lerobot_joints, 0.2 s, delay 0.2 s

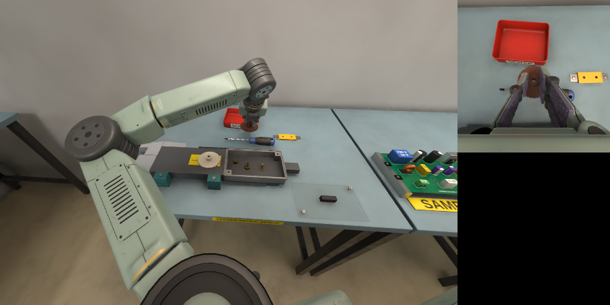R joints -29 101 73 113 104 85 -63, 727 -259 97, 52 -21 -83, -38 -93 0, 19. Torso joints 587. Base. Head -17 45. Camera 234 -24 459, 68 -21 -71, -29 -96 0
{"j1.pos": -29.5, "j2.pos": 101.4, "j3.pos": 73.4, "j4.pos": 113.5, "j5.pos": 103.5, "j6.pos": 85.1, "j7.pos": -63.5, "grip.pos": 16, "t1.pos": 586.8, "forward.pos": 0.0, "left.pos": 0.0, "turn_left.pos": 0.0, "pan.pos": -17.0, "tilt.pos": 45.0}

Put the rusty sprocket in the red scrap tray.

{"j1.pos": -23.4, "j2.pos": 100.2, "j3.pos": 76.9, "j4.pos": 94.3, "j5.pos": 105.0, "j6.pos": 79.4, "j7.pos": -49.6, "grip.pos": 0, "t1.pos": 586.9, "forward.pos": 0.1, "left.pos": -0.1, "turn_left.pos": 0.0, "pan.pos": -16.9, "tilt.pos": 45.0}
